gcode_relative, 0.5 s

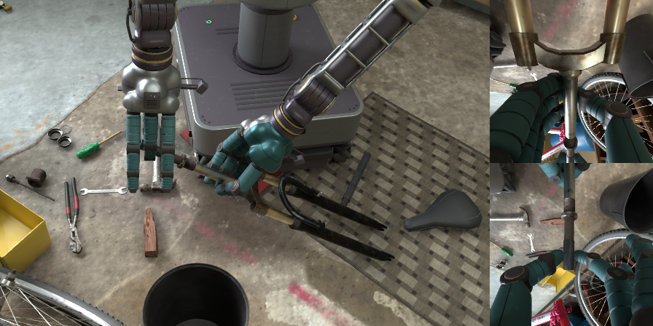R 509 -408 444, 14 -10 -99, 99 -7 15, 17, tips 0 -30 231, 37 125 232, 0 16 234, -37 124 233. L 540 -229 304, 2 -58 -81, 99 -11 11, 0, tips 0 13 231, 37 -2 233, 0 -10 234, -37 -7 233. Camera 1372 -421 1402, -62 18 -76, 20 98 7

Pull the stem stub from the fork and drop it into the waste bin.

T1 G91 G1 X-4.1 Y-25.9 Z15.4 A0.0 B0.0 C0.0 S2.4
T2 G91 G1 X0.0 Y-0.1 Z0.0 A0.0 B0.0 C0.0 S0.1
